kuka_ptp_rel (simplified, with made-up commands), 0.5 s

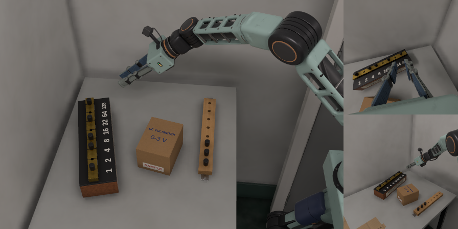R joints 16 42 -25 83 82 40 88, 725 -290 1011, 76 4 -65, 5 -100 0, 26. Torso joints 323. Base. Camera 472 706 1907, 7 -69 -72, -99 -10 0

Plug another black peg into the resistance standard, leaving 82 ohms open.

PTP_REL {A1 0.01, A2 -0.30, A3 -0.03, A4 0.36, A5 -0.02, A6 0.04, A7 -0.14}
